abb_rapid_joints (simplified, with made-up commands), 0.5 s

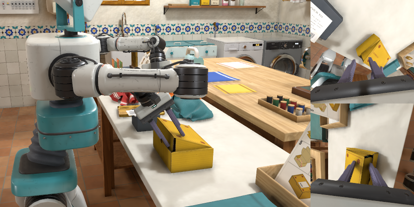R joints 93 29 -103 136 -126 92 22, 396 -92 111, 52 -2 -85, -85 3 -52, 54. L joints 88 57 -84 107 -64 76 -78, 414 143 176, -12 -51 -85, 83 -52 20, 50. Torso joints 352. Base. Camera 0 -1149 578, 28 91 -29, 96 -29 1
T_ROB_R: MoveAbsJ [92.6,29.1,-102.9,136.1,-126.5,91.7,21.5], v10, fine, tool0;
T_ROB_R: g_MoveTo 53.6;
T_ROB_L: MoveAbsJ [88.0,56.8,-83.7,106.6,-64.2,76.1,-77.6], v10, fine, tool0;
T_ROB_L: g_MoveTo 50.1;
Set_torso [351.8];
Set_base [0.0,0.0,0.0];

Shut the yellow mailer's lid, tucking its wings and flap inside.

T_ROB_R: MoveAbsJ [92.5,31.9,-97.2,127.5,-109.1,86.4,9.3], v80, fine, tool0;
T_ROB_R: g_MoveTo 61.5;
T_ROB_L: MoveAbsJ [85.9,65.2,-83.3,106.9,-56.0,76.6,-66.6], v80, fine, tool0;
Set_base [-0.1,0.0,0.0];
